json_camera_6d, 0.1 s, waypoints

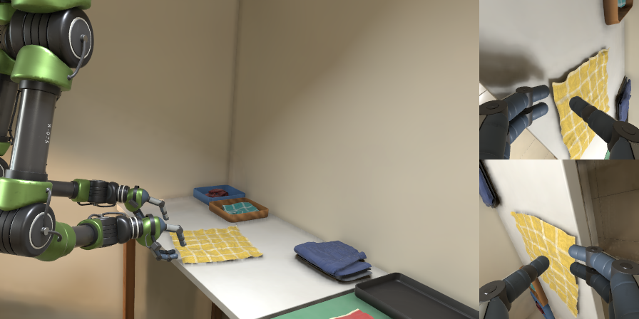R -185 263 1278, 59 55 59, -67 75 -3, 23, tips 0 -20 145, 12 20 146, -12 20 146. L -275 213 1503, 68 67 28, 73 -66 -20, 24, tips 0 21 145, 12 -20 147, -12 -20 147. Base. Camera 1376, 6 -98 -20
{"right": {"position": [-0.185, 0.263, 1.278], "rotation": [0.460, 0.375, -0.805, -0.665, 0.746, -0.033], "gripper": 0.023, "thumb": [0.000, -0.020, 0.145], "index": [0.012, 0.020, 0.146], "middle": [-0.012, 0.020, 0.146]}, "left": {"position": [-0.275, 0.213, 1.503], "rotation": [-0.048, -0.340, 0.939, 0.728, -0.656, -0.200], "gripper": 0.024, "thumb": [0.000, 0.021, 0.145], "index": [0.012, -0.020, 0.147], "middle": [-0.012, -0.020, 0.147]}, "base": [0.000, 0.000, 0.000]}

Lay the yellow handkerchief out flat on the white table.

{"right": {"position": [-0.185, 0.264, 1.279], "rotation": [0.460, 0.375, -0.805, -0.665, 0.746, -0.033], "gripper": 0.025, "thumb": [0.000, -0.022, 0.145], "index": [0.012, 0.021, 0.146], "middle": [-0.012, 0.020, 0.146]}, "left": {"position": [-0.273, 0.207, 1.501], "rotation": [-0.029, -0.413, 0.910, 0.730, -0.631, -0.263], "gripper": 0.025, "thumb": [0.000, 0.021, 0.146], "index": [0.012, -0.020, 0.147], "middle": [-0.012, -0.020, 0.147]}, "base": [0.000, 0.000, 0.000]}
